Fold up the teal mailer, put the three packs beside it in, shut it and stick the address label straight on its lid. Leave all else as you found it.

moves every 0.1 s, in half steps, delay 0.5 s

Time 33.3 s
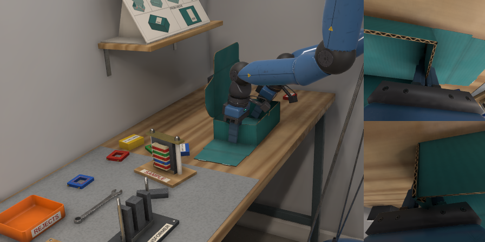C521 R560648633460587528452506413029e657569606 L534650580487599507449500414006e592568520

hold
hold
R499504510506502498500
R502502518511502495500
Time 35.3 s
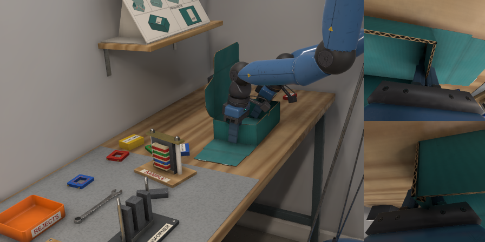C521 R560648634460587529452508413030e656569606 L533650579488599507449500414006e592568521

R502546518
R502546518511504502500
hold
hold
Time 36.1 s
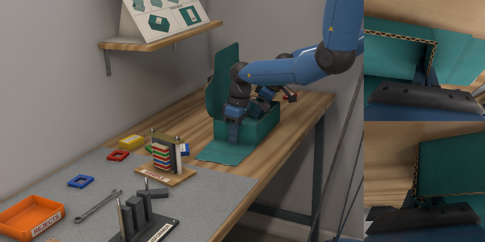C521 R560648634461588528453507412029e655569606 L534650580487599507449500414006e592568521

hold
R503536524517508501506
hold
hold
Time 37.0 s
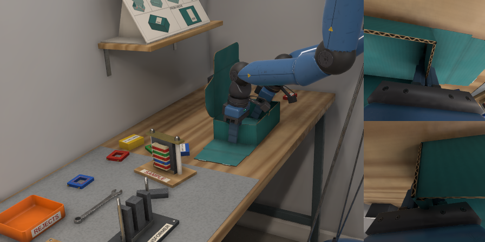C521 R560649634463588532455513412032e655569606 L533650579487599507449500414006e592568520

R494512506498508511500 L500516500499500498514
R491504501492508514500 L501508502499498498500
R489498493488504515490 L501500502499494498500
R487498491492502510472 L500498500
R492502495 L500492500
R498504497 L501458497
L502424496499500498500
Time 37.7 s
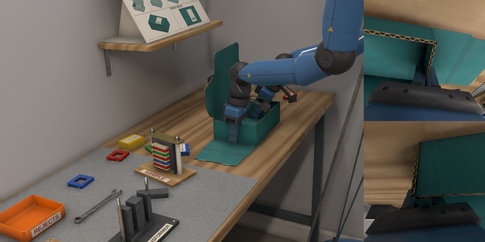C521 R560648634462588529453509412029e656569606 L533650580487599507449500414006e592569520

L501410494498500497500
L498414485498500497500
L485446457498500497500
L471482428498500497480
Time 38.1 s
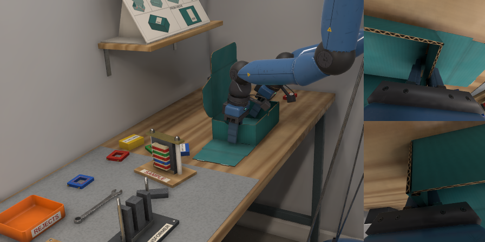C521 R558647632456586525451500413014e658569606 L534649580488599506451500413020e593569520

R500504500500500500500 L464510416498500497500
L463526415498500497500
L462532417498500497500
L461536420498500497500
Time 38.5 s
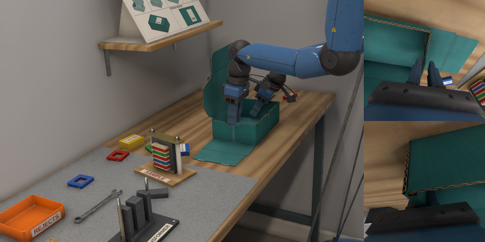C521 R558647632456586525451501413013e658569606 L534631578489599506451500413020e595569517

L461540423495500496500
L463548426494500494500
L470562441495500492500
R500506500 L478570462495500492500
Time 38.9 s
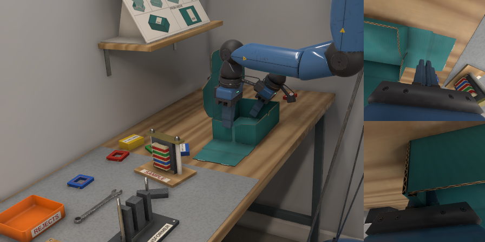C521 R558647632456586525451501413013e658569606 L527631561492600505451500413000e598569514

R500510500 L488556481
R500516500 L497534495
L500516500
hold
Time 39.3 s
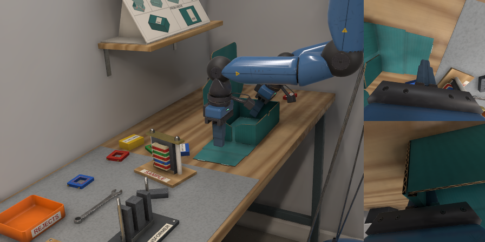C521 R558647632456586525451501413013e658569606 L519640545496600503451500413000e595569515

hold
L497506502
L494508506
L496508512
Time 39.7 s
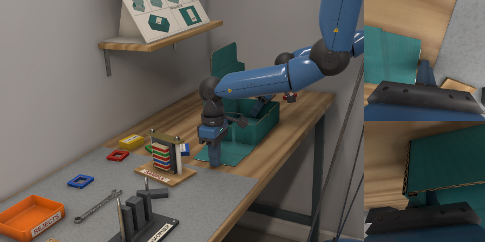C521 R558647632456586526451501413013e658569606 L516651539500600500451500413000e588568517

L499508517
R500516500 L502506518
L501506513
hold
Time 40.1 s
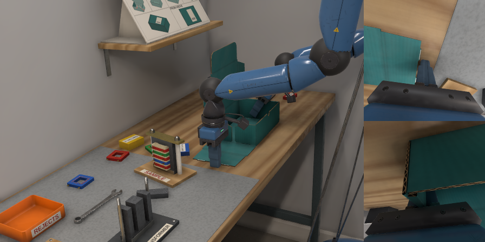C521 R558647632456586526451501413013e657569606 L516652539500600500451500413000e588568517

L500502507
L500494507
L499482506
L501470509
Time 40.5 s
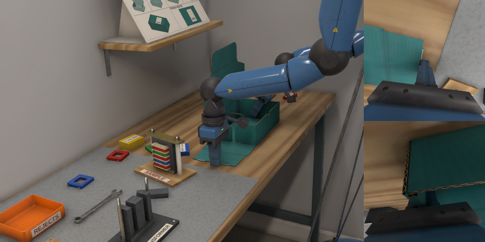C521 R558647632456586525451501413013e657569606 L516652541500600499451499413000e588568518

L504462514502500499500
L508460521505500497500
L513460527512500493500
L515464535520500490500
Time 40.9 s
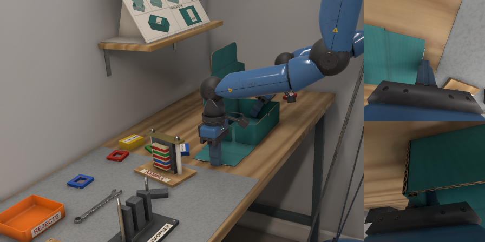C521 R558647632456586525451501413013e657569606 L516651541500600500451499413000e588568517

L518474540525500487500
L522492545526500486500
L522510545525500484500
L519518538528500485500
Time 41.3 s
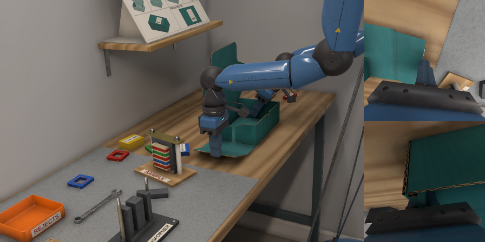C521 R558647632456586525451501413013e657569606 L517643543500600501451501413000e590569517

L513526527530500484500
L506538517521500489500
L506550513510500494500
L504544510503500498500
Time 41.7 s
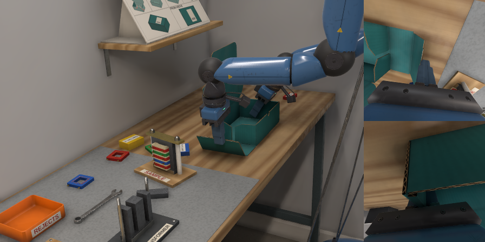C521 R558647632456586525451501413013e657569606 L521637550509598516452518414000e591569517

L501528509
L503506508502500499500
L504486510503500498500
L506476513505500497500
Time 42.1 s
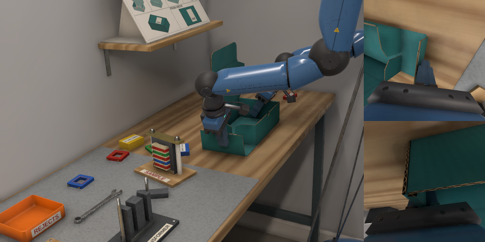C521 R558647632456586525451501413013e657569606 L524643556519592534455539420000e587568517

L508472516507500496540
L504470521508500495540
L501468528510500494540
L498468534512498500540
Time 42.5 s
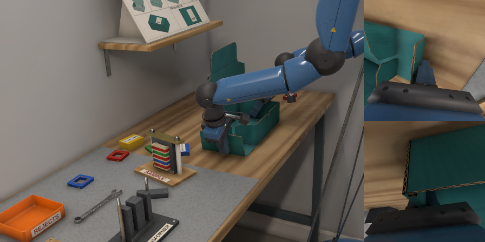C521 R558647632456586525451501413013e657569606 L524648557520591536455541421000e585568517

L500470538515494505540
L503470546517490508536
L506470555518488510500
L512478564515488512500
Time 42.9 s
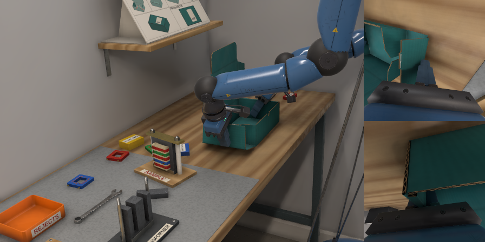C521 R558647632456586525451501413013e657569606 L526642559522589540456546422000e587568517

L517486568510488512500
L517490568502490515500
L514496560497492518500
L512510542490492521500
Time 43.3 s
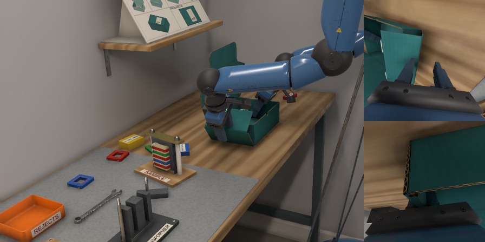C521 R558647632457586526449501414013e657569606 L527635566519585550458553426055e590569516

L508520523482492523500
L502526511479494527500
L499530506479494530493
L497532499479494530500
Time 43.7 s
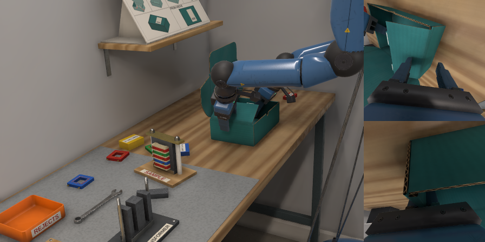C521 R558647632457586526449501414013e657569606 L530631580507582557459554427062e598569514

L495530496479496527476
L492530491481498526500
L493534488483500522490
L489532483484500520486
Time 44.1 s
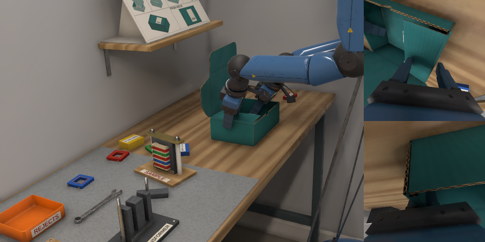C521 R558647632457586526449501414013e657569606 L532634586488588547454537419062e602569511

L487524480487498517495
L486522478489498512500
L486520478487500506500
L488520481490500504500
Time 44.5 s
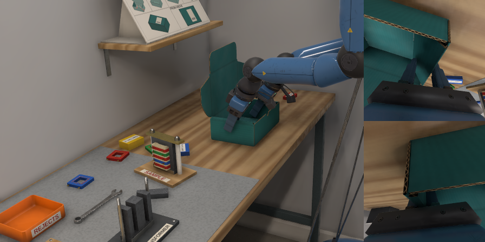C521 R558647632457586526450501414013e657569606 L532640584467589532451514414038e603568508

L491522486
L494524490
L494526490
L493532488493500500500
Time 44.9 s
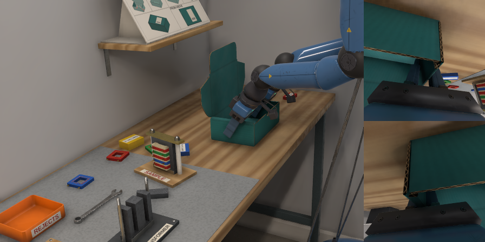C521 R558647632456586526450500414013e657569606 L530644581455586524451499413028e603568508

L490536485490500504500
L489538486490500506500
L488540484488500507500
L487540482486500509500
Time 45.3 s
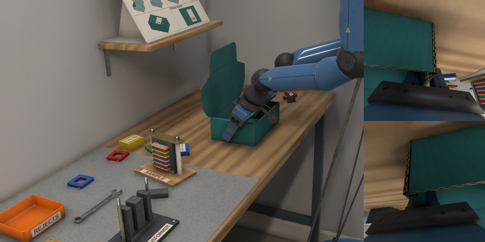C521 R558647632456586526450500414013e657569606 L529647580454586522451496413028e602568508

L485540481485498510500
L485540481488496510500
L487538482491494508507
L490524488499492503500
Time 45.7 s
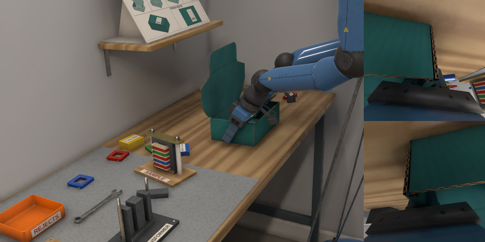C521 R558647632456586526450500414013e657569606 L529648579453586518451491413029e601569510

R500514500500498500515 L495510496510492496500
R500504500 L499494506516494495500
R498494501 L501484513518498495500
R497492499 L503486512514500496500
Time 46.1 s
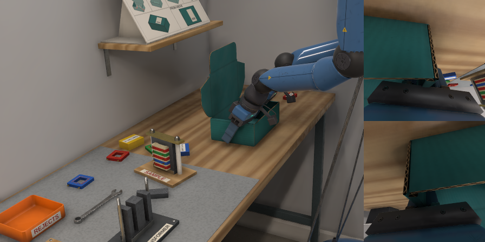C521 R558647632456586526450500414013e656569606 L529648579452586515448486415030e600569511

hold
L503496501
hold
hold
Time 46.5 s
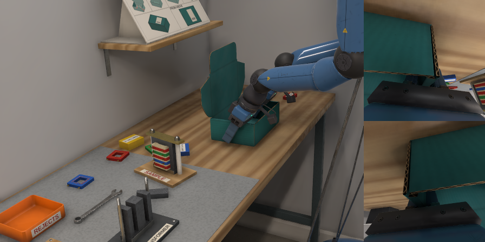C521 R558647632456586526450500414013e658569606 L529648580455587519451494413028e602569509

hold
hold
hold
hold
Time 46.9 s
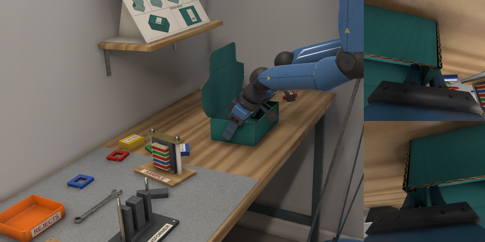C521 R557646632456586525450500413028e658569606 L530646581456587525451500413028e603569508

Re502506499 Le502506499
R500500500e504514500 Le502514496
R500498500e506520498 Le504520495
Re507524500 Le504524495
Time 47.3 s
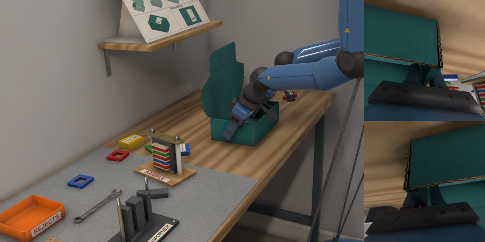C521 R557646632456586525450500413028e658569606 L529646581456587525451500413028e603568508

Re509530499 Le506530494
Re509534499 Le506534494
Re507538500 Le506538494
Re506540498 Le506540494
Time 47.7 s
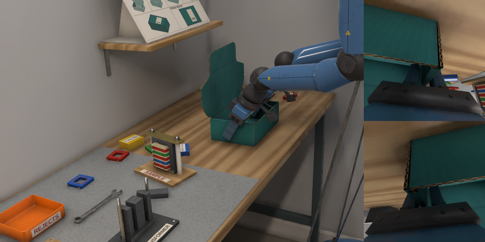C521 R558646632456586525450500413028e658570606 L530646581456587525451500413028e603570508

Re506542498 Le504540495
Re504540500 Le504540495
Re504540500 Le502540496
Re502538499 Le501538497
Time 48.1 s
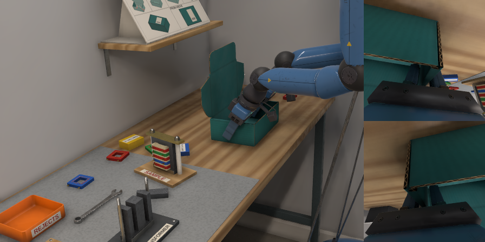C521 R558646632456586525450500413028e660576606 L530646581456587525451500413028e604576506

Re500534500 Le502534499
R500502500e500530500 Le500530500
Re500524500 Le500524500
Re500518500 L500502500e500518500
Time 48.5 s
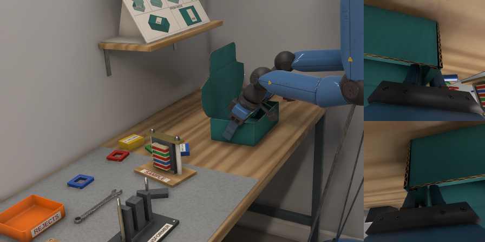C521 R558646632456586525451500413028e662585605 L530646581456587525451500413028e605585505

Le500512500
hold
hold
hold
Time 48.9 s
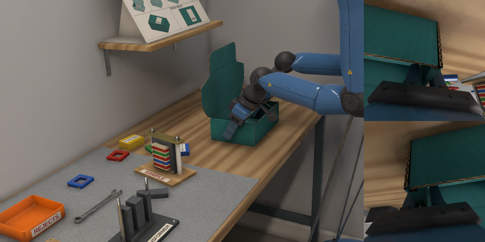C521 R558646632456586525451500413028e662593605 L530646581456587525451500413028e605593505

hold
R517458494497500495522 L512458493497500495522
R533416489494502490500 L523414483494502490500
R540402496491502486500 L518402472494504490500
R544414513493502485540 L502414461495504492540
